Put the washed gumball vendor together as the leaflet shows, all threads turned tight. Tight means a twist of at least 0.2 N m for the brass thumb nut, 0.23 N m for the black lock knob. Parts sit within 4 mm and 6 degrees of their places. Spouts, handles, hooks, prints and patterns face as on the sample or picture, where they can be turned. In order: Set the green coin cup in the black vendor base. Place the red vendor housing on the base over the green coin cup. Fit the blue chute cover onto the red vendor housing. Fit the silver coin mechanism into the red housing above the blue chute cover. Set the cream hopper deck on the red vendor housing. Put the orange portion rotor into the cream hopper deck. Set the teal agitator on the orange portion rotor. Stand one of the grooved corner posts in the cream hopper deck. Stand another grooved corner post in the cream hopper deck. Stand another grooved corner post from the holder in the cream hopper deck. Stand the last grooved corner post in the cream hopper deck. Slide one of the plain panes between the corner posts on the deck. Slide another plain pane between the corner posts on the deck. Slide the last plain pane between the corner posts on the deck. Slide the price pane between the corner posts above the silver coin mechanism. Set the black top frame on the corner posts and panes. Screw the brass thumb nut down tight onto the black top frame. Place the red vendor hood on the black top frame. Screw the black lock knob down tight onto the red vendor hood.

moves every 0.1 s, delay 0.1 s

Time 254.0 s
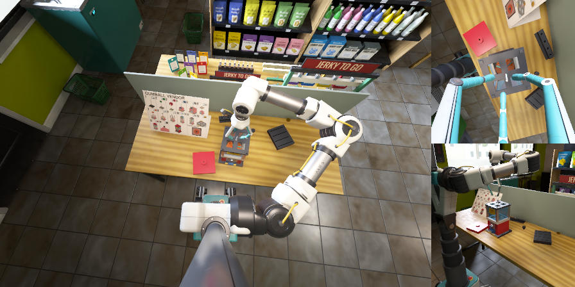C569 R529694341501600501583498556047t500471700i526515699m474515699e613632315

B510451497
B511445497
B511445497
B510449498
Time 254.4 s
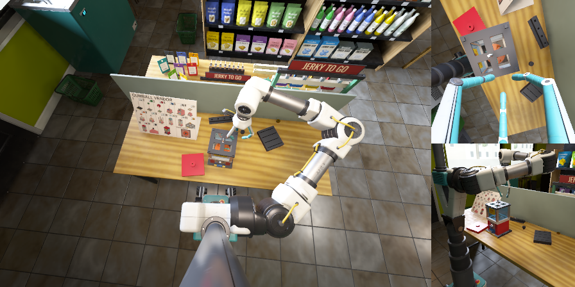C569 R530695341501600500583499556047t500471700i526515699m474515699e612633313

R494498498500500500500 B509459498
B506472499
B503487499
hold
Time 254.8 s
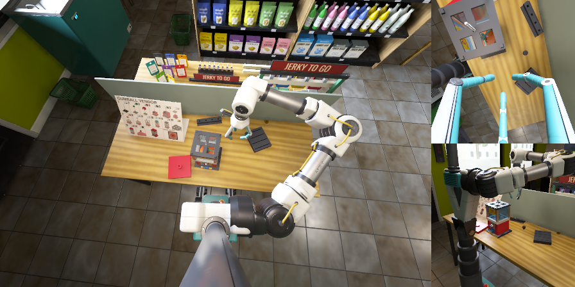C569 R524695341499600500583500555047t500471700i526515699m474515699e605632315

hold
hold
hold
hold
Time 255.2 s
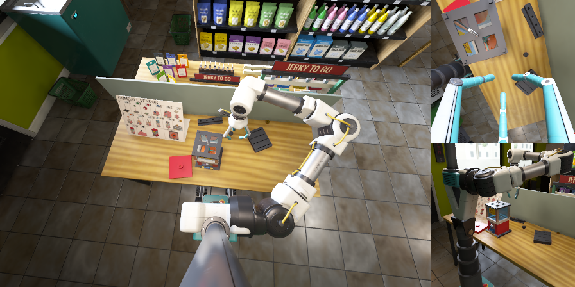C569 R526694341501600500583499556047t500471700i526515699m474515699e609632317

hold
hold
hold
hold
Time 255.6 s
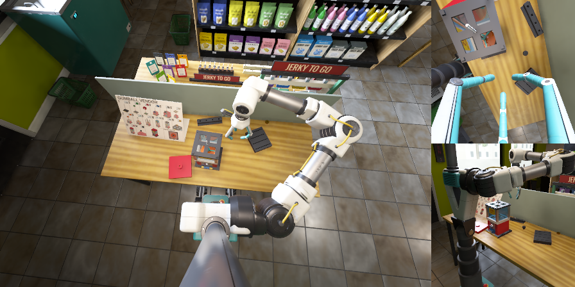C569 R527695341500600500583500555047t500471700i526515699m474515699e611632315

hold
hold
R505505504501498500500t500502500m501500500
R512512510502495500500
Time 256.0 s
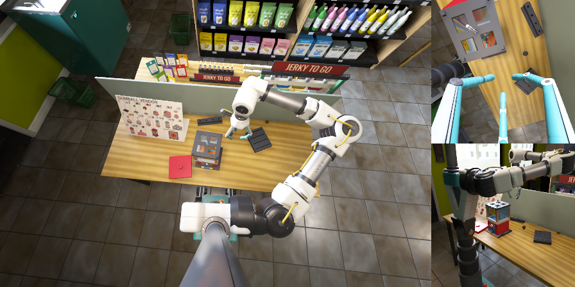C569 R527695341500600500583499556047t500471700i526515699m474515699e611632316

R522522518502492500500t500506499i494496499m507496499
R529528524503490499500t500502500i499499500m502499500
R535534528504488499500t500502500i499499500m502499500
R537536530505487499500t500499501i500500501
